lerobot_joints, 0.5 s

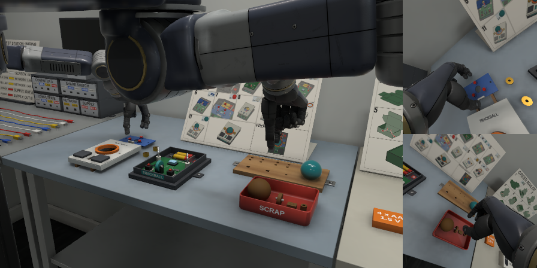R joints 97 100 -87 133 74 -57 45, 370 -294 154, 0 0 -100, 100 0 0, 12, tips 15 28 124, 15 66 126, 6 44 74, -10 40 66, -21 39 59. L joints 53 82 -98 100 53 -62 57, 536 211 58, -5 0 -100, -100 -1 5, 70, tips 15 -4 125, 24 -89 126, 6 -89 125, -10 -41 66, -22 -40 59. Torso joints 518. Base. Camera -270 -466 382, 83 45 -32, 48 -88 0
{"right_j1.pos": 96.7, "right_j2.pos": 99.6, "right_j3.pos": -87.1, "right_j4.pos": 133.1, "right_j5.pos": 73.9, "right_j6.pos": -56.9, "right_j7.pos": 45.0, "right_grip.pos": 13, "right_thumb_x.pos": 15.1, "right_thumb_y.pos": 27.6, "right_thumb_z.pos": 124.0, "right_index_x.pos": 14.8, "right_index_y.pos": 66.3, "right_index_z.pos": 125.8, "right_middle_x.pos": 6.2, "right_middle_y.pos": 43.7, "right_middle_z.pos": 74.0, "right_ring_x.pos": -9.9, "right_ring_y.pos": 40.3, "right_ring_z.pos": 65.9, "right_little_x.pos": -21.0, "right_little_y.pos": 39.4, "right_little_z.pos": 59.3, "left_j1.pos": 53.1, "left_j2.pos": 82.3, "left_j3.pos": -97.8, "left_j4.pos": 99.7, "left_j5.pos": 52.6, "left_j6.pos": -62.1, "left_j7.pos": 56.8, "left_grip.pos": 73, "left_thumb_x.pos": 14.7, "left_thumb_y.pos": -4.5, "left_thumb_z.pos": 124.7, "left_index_x.pos": 23.8, "left_index_y.pos": -89.4, "left_index_z.pos": 125.7, "left_middle_x.pos": 6.5, "left_middle_y.pos": -89.3, "left_middle_z.pos": 125.2, "left_ring_x.pos": -9.8, "left_ring_y.pos": -40.7, "left_ring_z.pos": 65.6, "left_little_x.pos": -21.7, "left_little_y.pos": -39.5, "left_little_z.pos": 59.3, "t1.pos": 518.3, "forward.pos": 0.0, "left.pos": 0.0, "turn_left.pos": 0.0}

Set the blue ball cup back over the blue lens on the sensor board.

{"right_j1.pos": 96.7, "right_j2.pos": 99.6, "right_j3.pos": -87.1, "right_j4.pos": 133.2, "right_j5.pos": 73.9, "right_j6.pos": -56.9, "right_j7.pos": 45.0, "right_grip.pos": 13, "right_thumb_x.pos": 15.2, "right_thumb_y.pos": 27.1, "right_thumb_z.pos": 124.0, "right_index_x.pos": 14.6, "right_index_y.pos": 66.0, "right_index_z.pos": 125.7, "right_middle_x.pos": 5.8, "right_middle_y.pos": 43.4, "right_middle_z.pos": 73.5, "right_ring_x.pos": -9.9, "right_ring_y.pos": 40.2, "right_ring_z.pos": 65.7, "right_little_x.pos": -20.7, "right_little_y.pos": 39.4, "right_little_z.pos": 59.3, "left_j1.pos": 52.2, "left_j2.pos": 78.2, "left_j3.pos": -100.8, "left_j4.pos": 97.3, "left_j5.pos": 48.0, "left_j6.pos": -60.1, "left_j7.pos": 57.5, "left_grip.pos": 73, "left_thumb_x.pos": 15.5, "left_thumb_y.pos": -3.9, "left_thumb_z.pos": 124.0, "left_index_x.pos": 23.8, "left_index_y.pos": -89.1, "left_index_z.pos": 124.9, "left_middle_x.pos": 6.5, "left_middle_y.pos": -89.6, "left_middle_z.pos": 125.1, "left_ring_x.pos": -9.9, "left_ring_y.pos": -40.6, "left_ring_z.pos": 65.7, "left_little_x.pos": -21.6, "left_little_y.pos": -39.5, "left_little_z.pos": 59.3, "t1.pos": 518.3, "forward.pos": -0.2, "left.pos": 0.0, "turn_left.pos": 0.0}
